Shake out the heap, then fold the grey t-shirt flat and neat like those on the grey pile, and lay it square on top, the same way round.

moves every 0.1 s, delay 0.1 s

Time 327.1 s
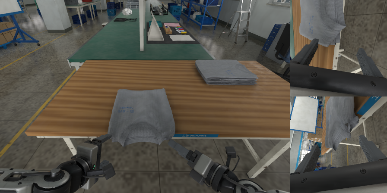C539 R529608317441524577549587510085e622569245 L470610317524556579491583445084e388559266 E500538

R497507501495513510500 L501506501506498499500
R498507502495513510500 L501506501507498499500
R498507502495513509500 L501505501508498499500
R498508502494513509500 L501505502508497500500
R497508502494514510500 L501506502507497500500
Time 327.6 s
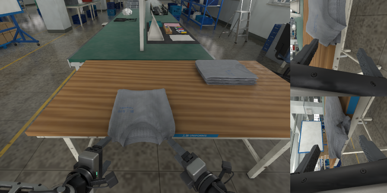C539 R527612318457523587532594491085e615579242 L471613318521544587494589456084e391565265 E500538

R497508502495514510500 L501507502507498500500
R497508502495514509500 L501506502508498500500
R497509502495514508500 L501506502508498500500
R497509502495513508500 L501506502508499500500
R498507502496511507500 L500504502507499501500
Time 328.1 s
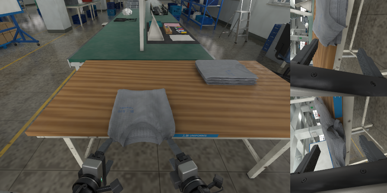C539 R526616319476526593512596476085e604590240 L471617319517532593496595469084e395571265 E500538

R499505501497508505500 L501503501505499501500
R499502500499505502500
hold
R500500500500500500500
hold
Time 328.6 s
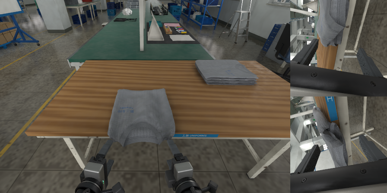C539 R525618320483528594505596473085e600593239 L471618319516527595495596473084e396573265 E500538

R500500500500500500510 L500500500500500500510
R499500502501500500500 L500501502501500499500
R499501503503500501500 L501501503502500499500
R499501506504500501500 L502501505504499499500
R499502507504500501500 L503501507505499499500
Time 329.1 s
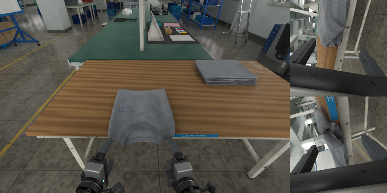C539 R525618321482524595504597476095e600594239 L472618320516524596496597476094e397574265 E500538

R499501509505500501500 L503502509505499499500
R499501509506500501500 L502501509505500499500
R499501510505501501500 L502500510505500499500e507502506
R499500510505501501500 L501500510505499499500
R499500511505501501500 L501500511505499499500
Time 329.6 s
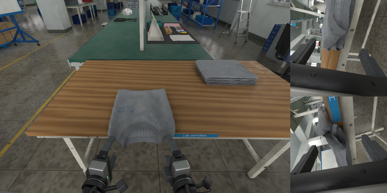C539 R525619326483515597502599485095e597595240 L473618326516515598498599485094e401576267 E500538

R499500511505500501500 L500500511505499500500
R500500512503500501500 L500500512
R501500513502501500500 L500500513502499500500
R500500513 L500500514
R499500514501501500500 L500500514501499499500
